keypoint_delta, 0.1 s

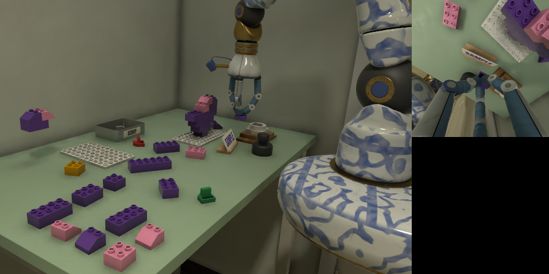R 107 212 952, 0 100 0, 37 0 93, 2, tips 0 -7 145, 8 4 146, -10 5 145. Base. Camera 323, 2 30 95, 100 -5 0

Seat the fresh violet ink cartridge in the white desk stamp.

R538510553495500491509500510t500517490i476487481m525490483 B500500500
